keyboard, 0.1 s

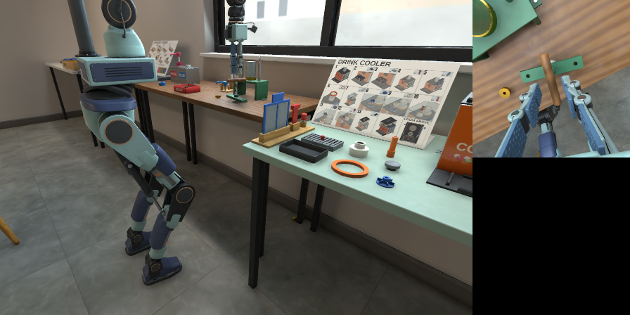R 1 103 1181, 1 100 1, 48 0 -88, 36. Base. Camera 1036, 0 42 91, 100 0 0

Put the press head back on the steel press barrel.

> f9
